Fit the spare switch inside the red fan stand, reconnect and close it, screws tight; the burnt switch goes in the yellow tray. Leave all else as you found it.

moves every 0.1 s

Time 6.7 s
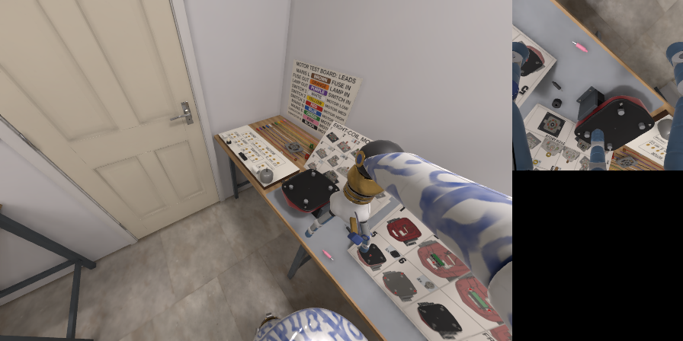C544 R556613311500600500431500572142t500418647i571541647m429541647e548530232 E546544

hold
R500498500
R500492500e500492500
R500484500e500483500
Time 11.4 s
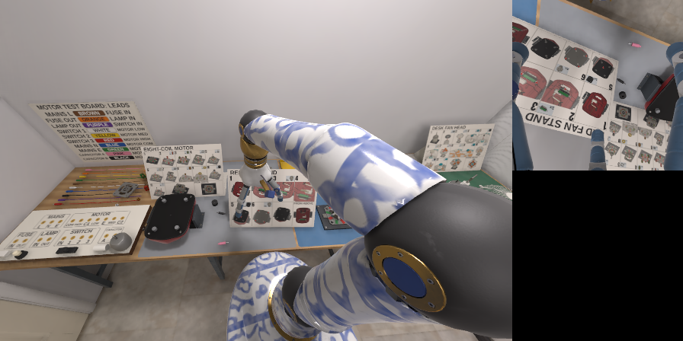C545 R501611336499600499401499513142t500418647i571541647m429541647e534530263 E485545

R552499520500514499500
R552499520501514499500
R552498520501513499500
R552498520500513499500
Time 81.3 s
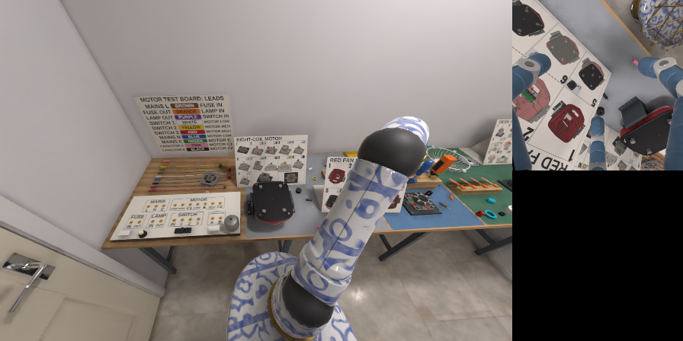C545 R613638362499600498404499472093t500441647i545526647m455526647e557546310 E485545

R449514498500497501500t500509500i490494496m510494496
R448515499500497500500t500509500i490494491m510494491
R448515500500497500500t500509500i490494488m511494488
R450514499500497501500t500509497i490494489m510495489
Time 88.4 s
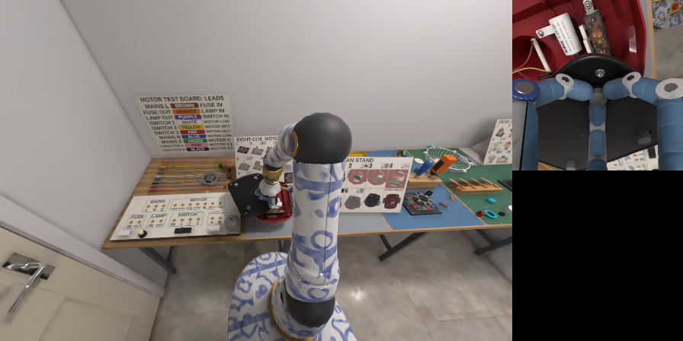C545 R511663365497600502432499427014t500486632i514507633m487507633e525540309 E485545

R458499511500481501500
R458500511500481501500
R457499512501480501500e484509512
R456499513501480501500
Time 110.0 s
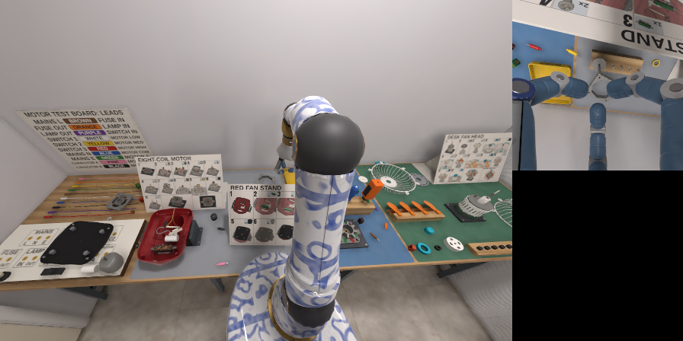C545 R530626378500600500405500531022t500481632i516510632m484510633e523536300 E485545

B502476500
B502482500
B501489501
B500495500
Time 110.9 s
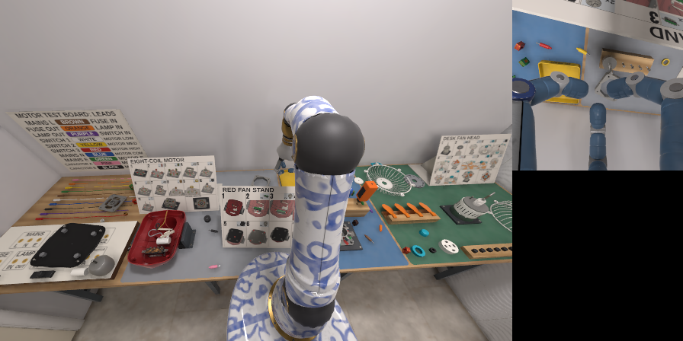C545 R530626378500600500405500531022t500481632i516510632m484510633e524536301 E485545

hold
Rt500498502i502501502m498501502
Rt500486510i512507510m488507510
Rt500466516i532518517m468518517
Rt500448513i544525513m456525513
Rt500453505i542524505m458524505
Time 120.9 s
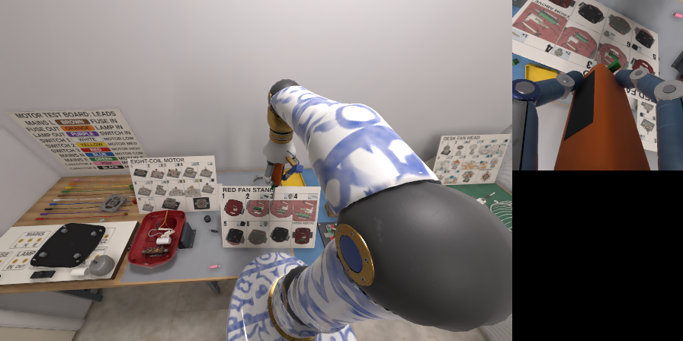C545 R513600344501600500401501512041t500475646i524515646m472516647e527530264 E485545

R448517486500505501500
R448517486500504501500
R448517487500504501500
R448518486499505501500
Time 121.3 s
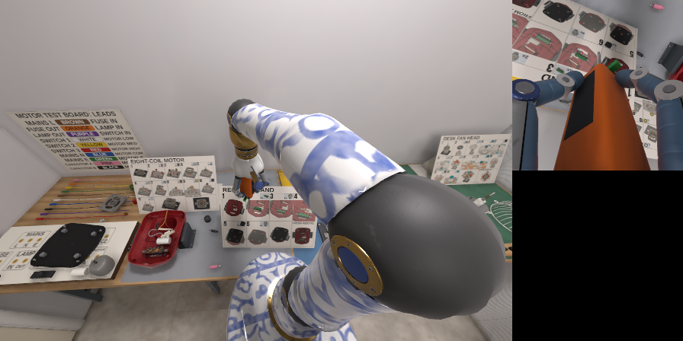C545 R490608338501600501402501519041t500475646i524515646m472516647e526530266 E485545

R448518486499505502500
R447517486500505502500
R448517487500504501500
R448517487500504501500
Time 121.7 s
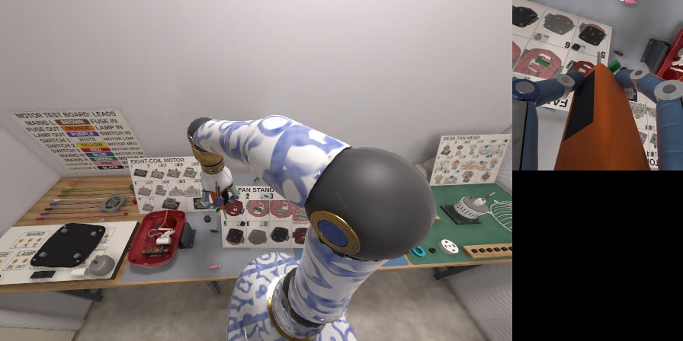C545 R468616332501600500403501526041t500475646i524515646m472516647e522530275 E485545

R448517486500505501500
R447518486500505501500m528488487
R447518486500504501500
R447517486500504502500
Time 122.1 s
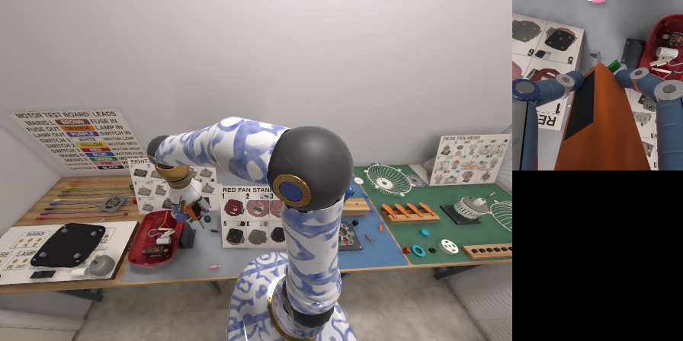C545 R446624326501600500406501533041t500475646i524515646m472517647e512533288 E485545

R448517486500505502500
R448517486500505501500
R447518486500505501500
R448519486500505502500
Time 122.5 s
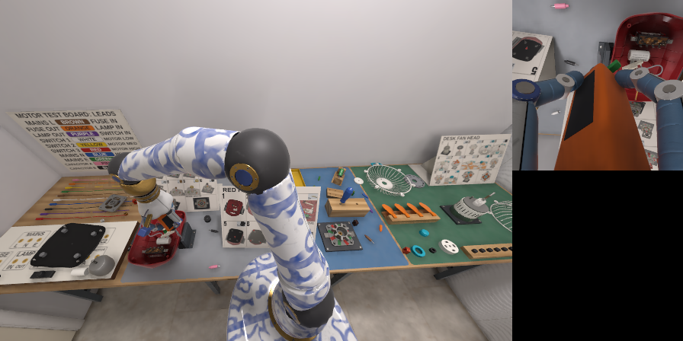C545 R424631320501600500408501540041t500475646i524515646m472517647e497541298 E485545

R453522487500504502500
R460525489500504501500
R472522492501503501500
R483516495
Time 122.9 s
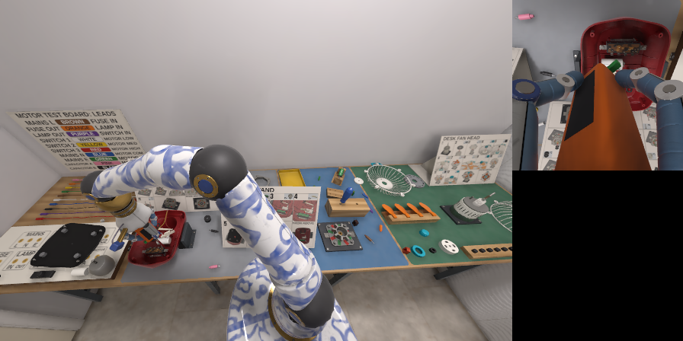C545 R407641316501600500411501545041t500475646i524515646m472517647e483551301 E485545

R493508497500501502500
hold
hold
R500499500
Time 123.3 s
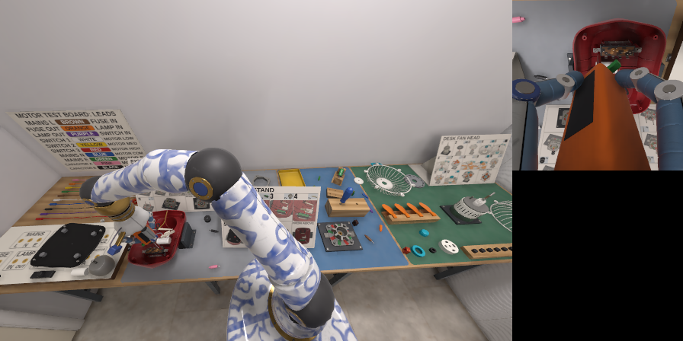C545 R405644315500600500411500546041t500475646i524515646m472517647e481552302 E485545

hold
hold
R501501501
R503504502
R504507504
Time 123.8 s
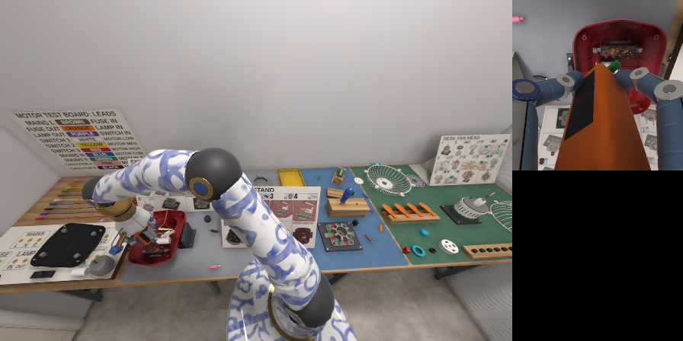C545 R405644315499600500411500546041t500475646i524515646m472517647e481552302 E485545

R505510505
R504511504
R502509502499500501500
R501506500t499515494i474489488m529488487
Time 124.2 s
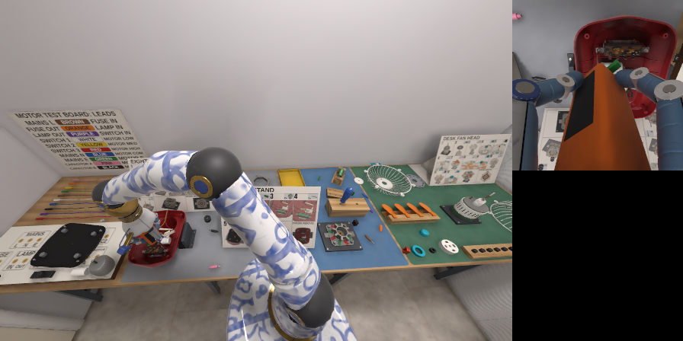C545 R407649317499600499411499546041t500475646i524515646m472517646e481553304 E485545

R501507499500500500500
R500509499
R500511500
R501512500t500517493i475484487m525484488
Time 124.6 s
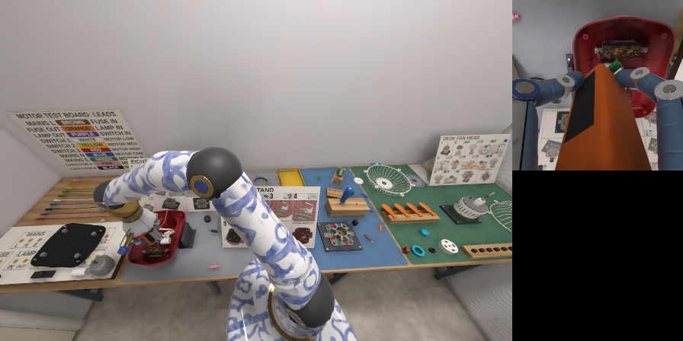C545 R406649317498600500411498546041t500475645i525515646m472517646e480553304 E485545

R501513501
hold
R500513501
hold
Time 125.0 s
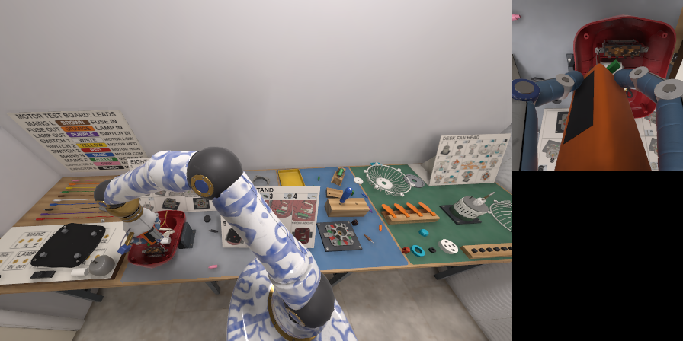C545 R406649318498600499411498546041t500475646i524514646m472516646e480553304 E485545

R500513499
hold
R501513502
R500513501
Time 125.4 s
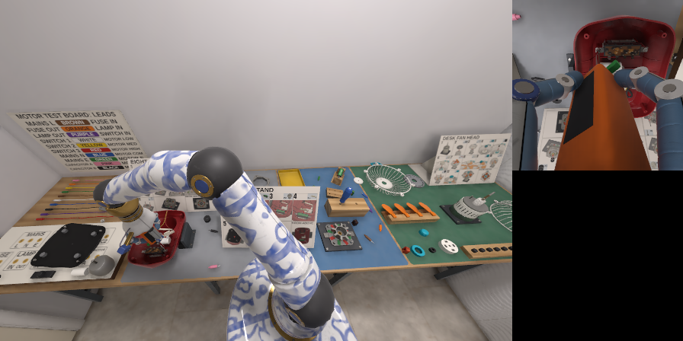C545 R406649317498600499411498546041t500475645i524514646m472516646e480553304 E485545

R500513499
R501513500
R501513502
R500513501
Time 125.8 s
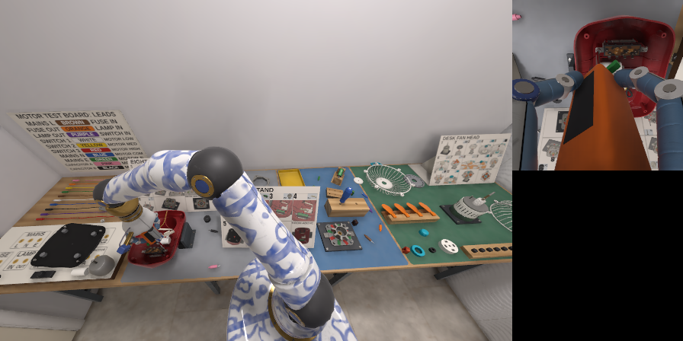C545 R406648317498600500411498546041t500475645i524514646m472516646e480553304 E485545

R500513499
R501513500
R501513502
R499513501
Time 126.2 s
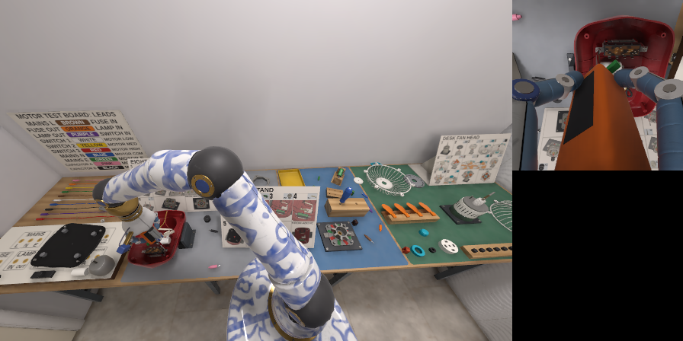C545 R406648317498600499411498546041t500475645i524514646m472516646e481553304 E485545

R500513499
R501509500
hold
R500509500
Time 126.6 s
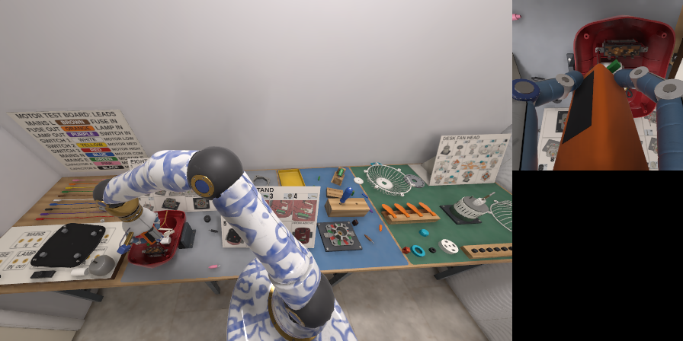C545 R406649317498600499411499546041t500475646i524514646m472516646e481553304 E485545

hold
R500508500
hold
hold
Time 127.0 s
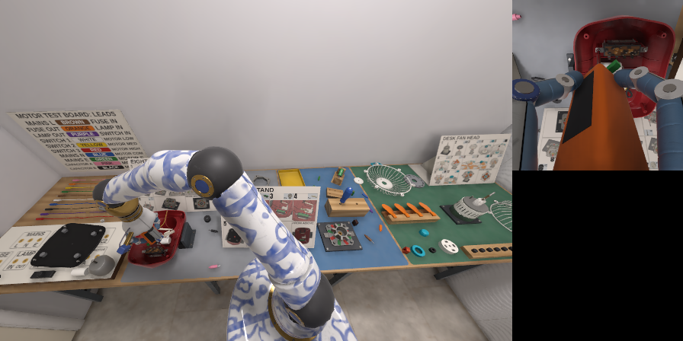C545 R406649317498600499411499546041t500475646i524514646m472516646e481553304 E485545

hold
hold
hold
hold
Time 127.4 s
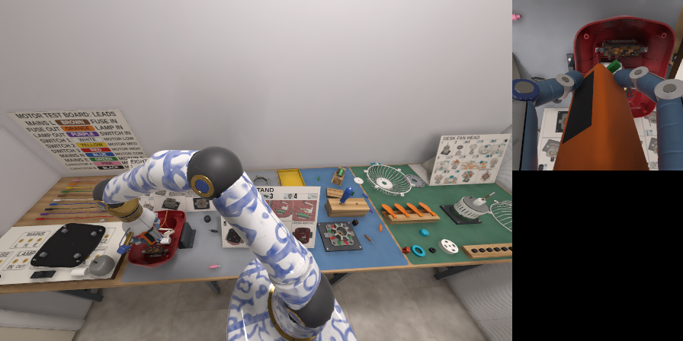C545 R406649317498600499411499546041t500475646i524514646m472516646e481553304 E485545

R500506500
R500503500
R500501500
R501499500
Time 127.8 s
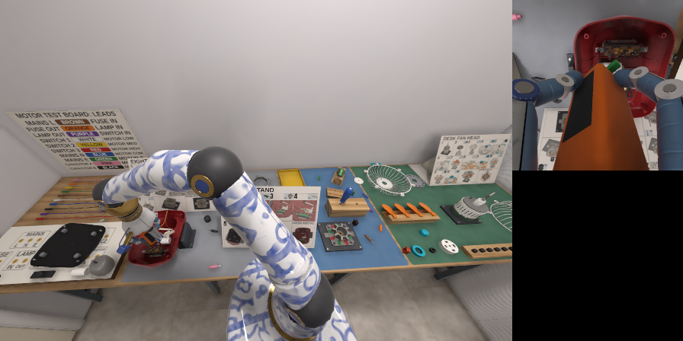C545 R407648317499600499411499546041t500474646i524514646m472516646e481553303 E485545

R501498500
hold
R500499499
R499499499
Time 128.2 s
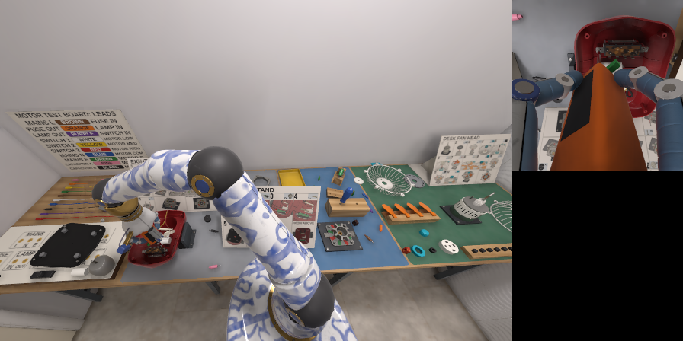C545 R407648317499600499411499546041t500474646i524514646m471515646e481552303 E485545

R500498499
R501498500
R501498501
hold
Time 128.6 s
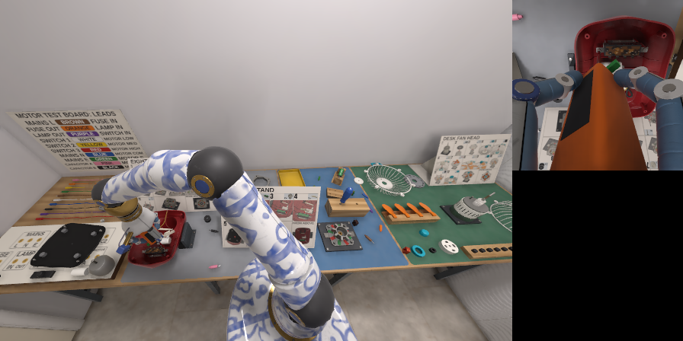C545 R407648317499600499411499546041t500474646i524513646m471515646e481552303 E485545

R500499500
R500498499
hold
R501498500
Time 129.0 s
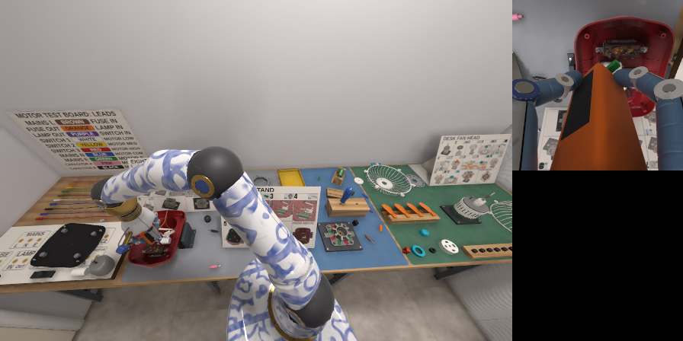C545 R407648317499600499411499546041t500474646i524513646m471515646e482552303 E485545

hold
hold
R500499500
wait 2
R500495500
R500490500
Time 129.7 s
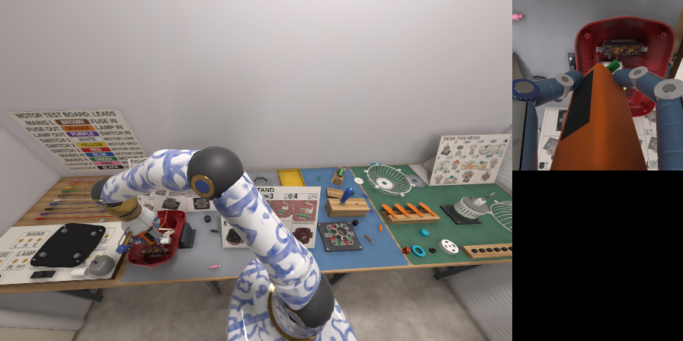C545 R407647317499600499411499546041t500474646i524513646m471515646e482552303 E485545

R498482499
R492475499
R477475498
R462482498
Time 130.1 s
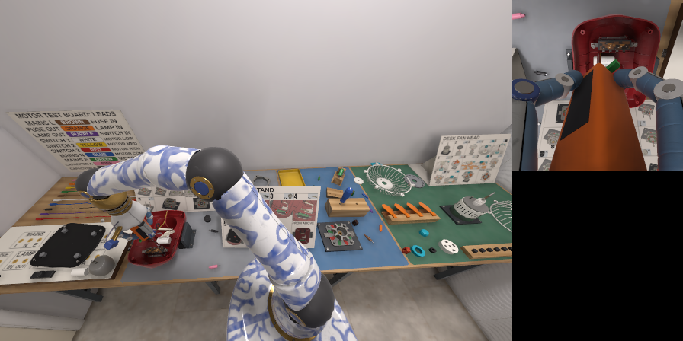C545 R402638317499600499411499546041t500474646i524513646m471515646e480553302 E485545

R454497498
R456509498
R471515498
R486516499
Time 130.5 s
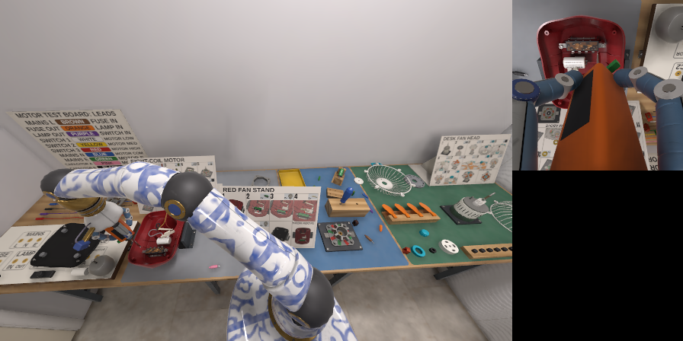C545 R386640316500600499411500546041t500474646i524513646m471515646e466567301 E485545

R496509500
hold
R500499500
hold
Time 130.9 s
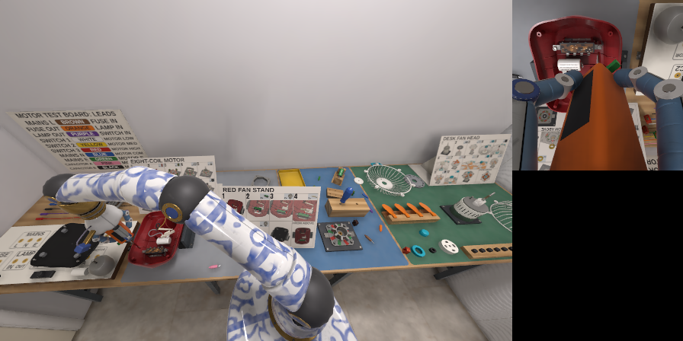C545 R384643316499600499411500546041t500474646i524513646m471515646e464569301 E485545

hold
R500501500
R500505500
R500509500
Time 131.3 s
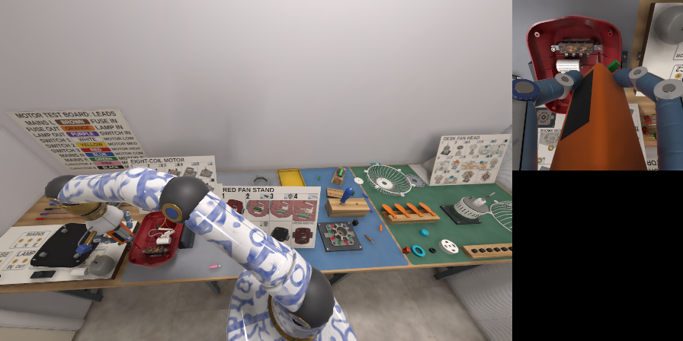C545 R384645316499600500411499546041t500474646i524513646m471515646e464569301 E485545

R499512500499500499500
R500511499
R500510499
R501506500
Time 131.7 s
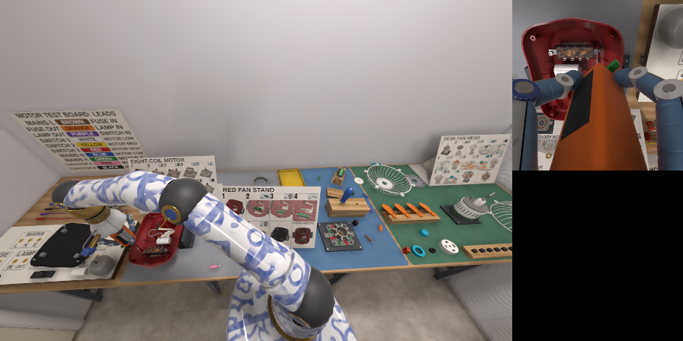C545 R384650316500600499411501546041t500474646i524513646m471515646e463572302 E485545

R500505500
R500506500
R500508500
R500509500
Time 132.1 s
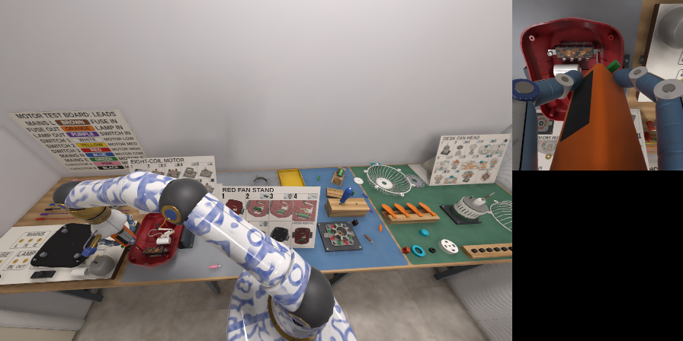C545 R383650316500600499411500546041t500474646i524513646m471515646e462572302 E485545

Rt500519491i476487488m526487489
hold
hold
Rt500518493
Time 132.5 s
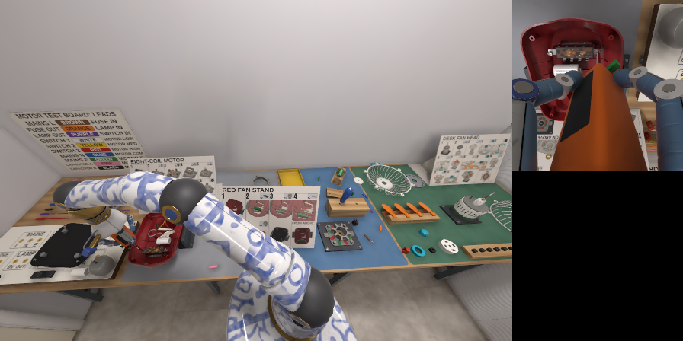C545 R383650316499600499411500546041t500474646i524513646m471515646e462572302 E485545

hold
hold
R500509500
hold
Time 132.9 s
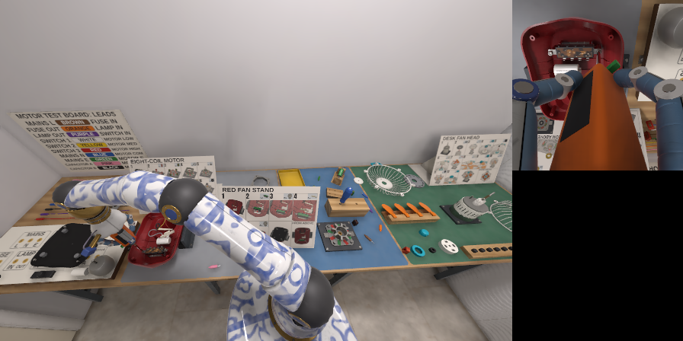C545 R383650316499600499411500546041t500474646i524513646m471515646e462572302 E485545

R500509500
hold
R499509500
hold
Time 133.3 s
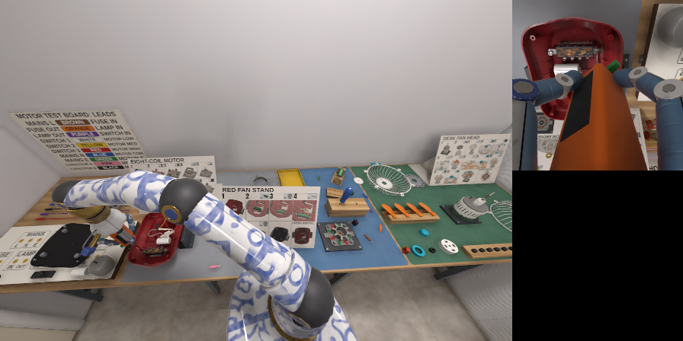C545 R383649316499600499411500546041t500474646i524513646m471515646e462572302 E485545

R500509500
R500509500
hold
R499509500
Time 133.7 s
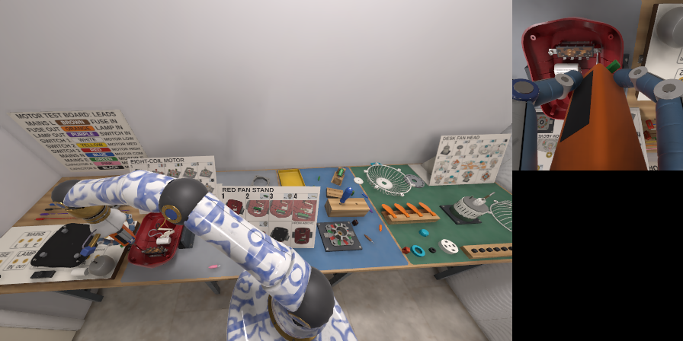C545 R383649316499600499411500546041t500474646i524513646m471515646e462571302 E485545

hold
R500509500
R500509500
hold
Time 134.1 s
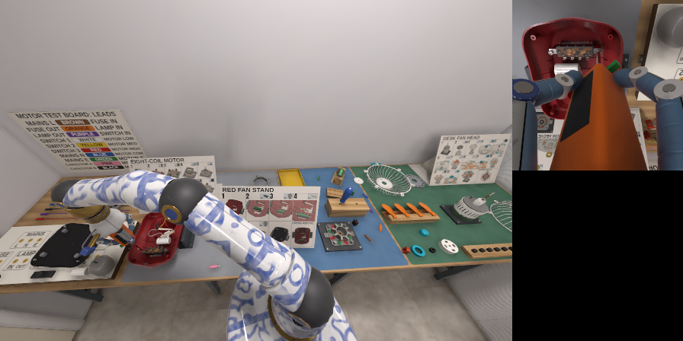C545 R383649316499600499411500546041t500474646i524513646m471515646e462571302 E485545

R500508500
hold
hold
hold
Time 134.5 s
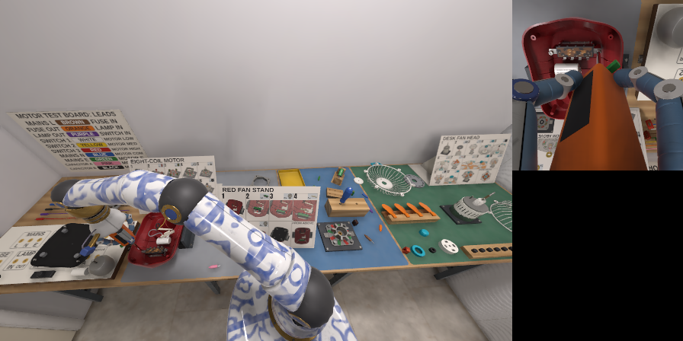C545 R383649316499600499411500546041t500474646i524513646m471515646e462571302 E485545

hold
hold
hold
hold
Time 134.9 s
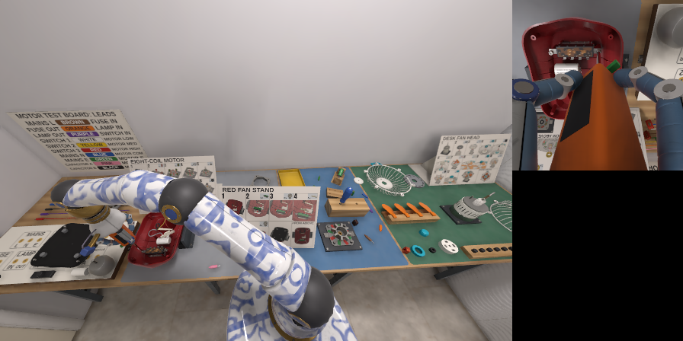C545 R383649316499600499411500546041t500474646i524513646m471515646e462571302 E485545

R500506500
R500503500
R500501500
R500499500
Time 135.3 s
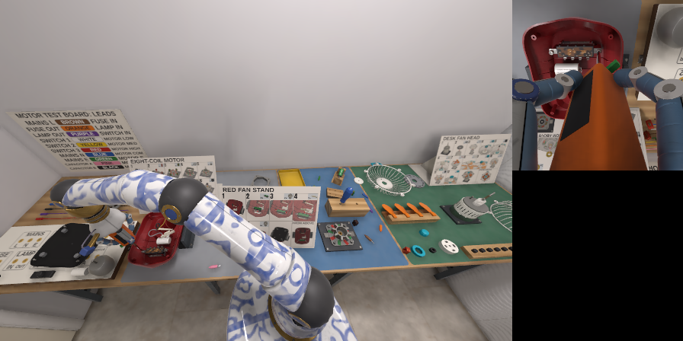C545 R384648316500600499411500546041t500474646i524513646m471515646e463571302 E485545

R500499500
R500499500
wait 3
R501498500
hold
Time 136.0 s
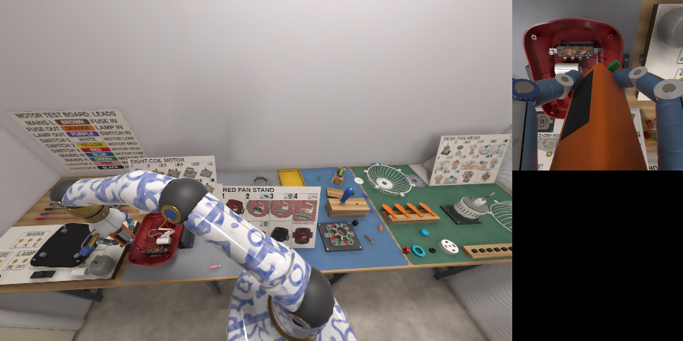C545 R384648316500600499411501546041t500474646i524513646m471515646e463571302 E485545

R500498501
R499498500
hold
R501498499
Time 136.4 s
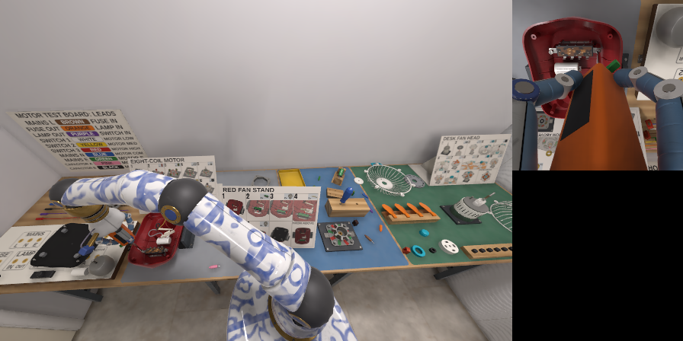C545 R383648316500600499411501546041t500474646i524513646m471515646e463571301 E485545

hold
hold
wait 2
R500496500
R501492500
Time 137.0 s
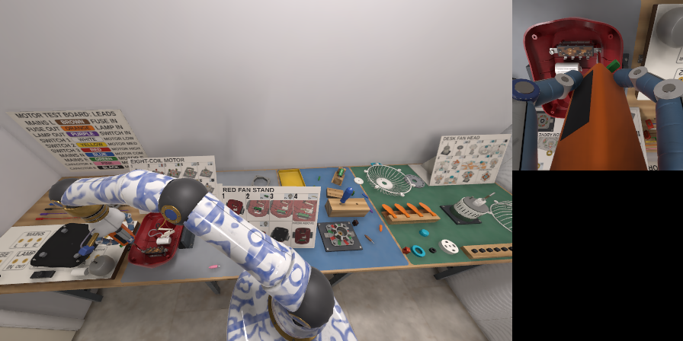C545 R384648316500600499411501546041t500474646i524513646m471515646e463571301 E485545

R505485501500499500500
R510478502
R522473505500498500500
R534473508500497500500e532468507
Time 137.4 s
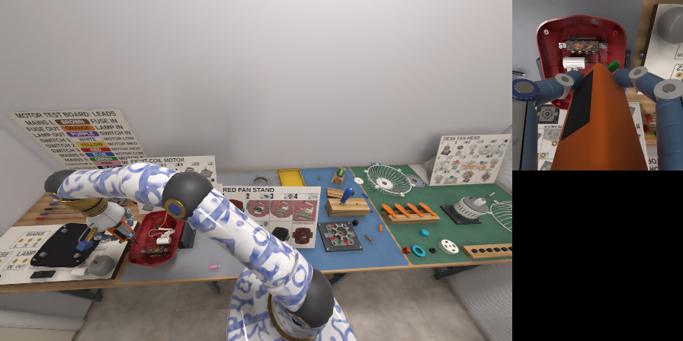C545 R388639317500600499410500544041t500474646i524513646m472515646e468564302 E485545

R545475511500496499500
R551479512500495499500
R553481512500496499500
R554482513500496499500t500518492m526485488
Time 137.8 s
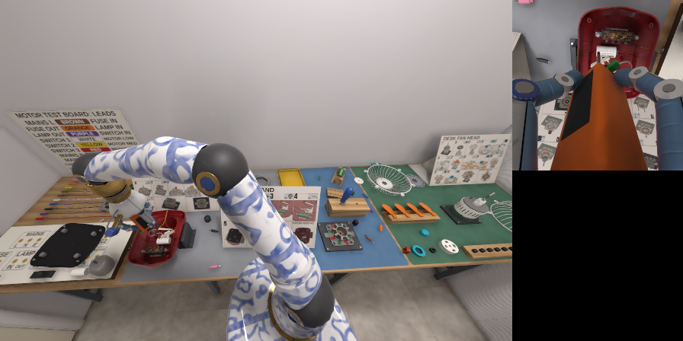C545 R406631321500600499408500539041t500474646i524513646m472515646e486549303 E485545

R554482513499495499500
R554482513499495499500
R554482513500496499500
R553482512500496499500
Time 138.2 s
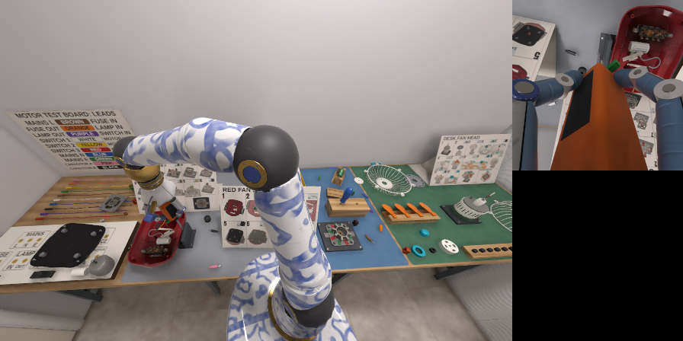C545 R431622327499600500405499532041t500474646i524513646m471515646e504538296 E485545

R553482512499496499500
R553482513499495499500
R554483513500495499500
R554482513500496499500
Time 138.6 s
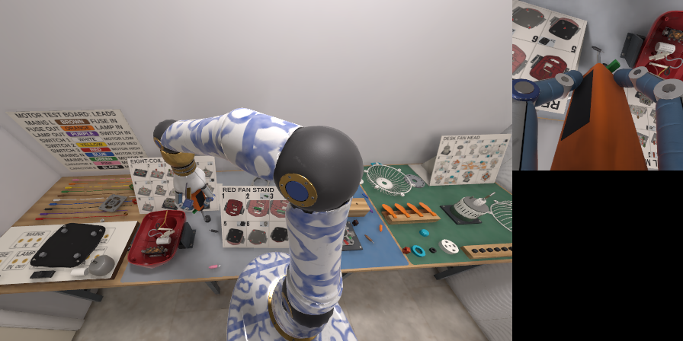C545 R454615333499600499403499525041t500474646i524513646m471515646e517532284 E485545

R553482513500496499500
R553482513499495498500
R553482513499495498500
R553482513500496499500
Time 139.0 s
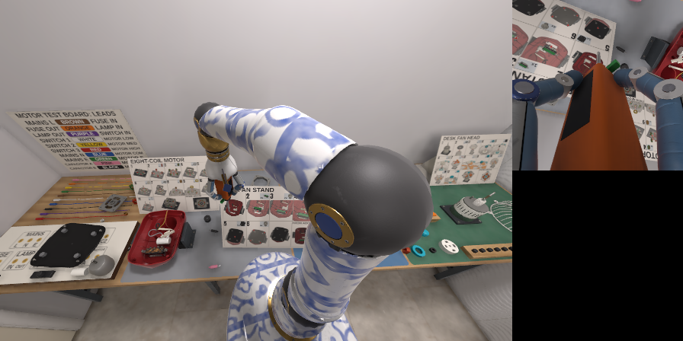C545 R477608339500600499402500519041t500474646i524513646m471515646e523530273 E485545

R554482513500496499500
R554482513500496499500
R553482513500496499500
R554483513500495499500
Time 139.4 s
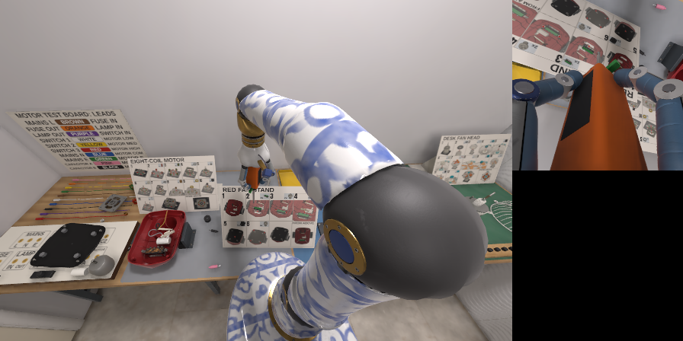C545 R497602343500600499401500513041t500474646i524513646m471515646e526530267 E485545

R554486514500495499500
R555490514500496499500
R555494514500496499500
R556498514500495499500
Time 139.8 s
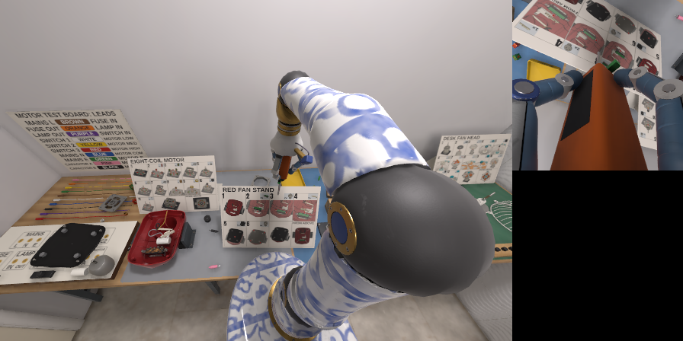C545 R523596350500600499400500506041t500474646i524513646m471515646e527530268 E485545

R556499514500495499500
R556499514500496499500
R556499514500496499500
R556499514501496499500
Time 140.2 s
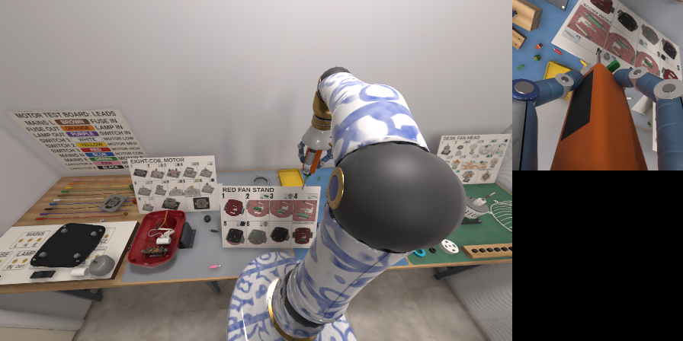C545 R547596356500600499400500499041t500474646i524513646m471515646e530530276 E485545

R556499514501496499500
R555500514500495499500
R555503514500495499500
R554507514501496499500
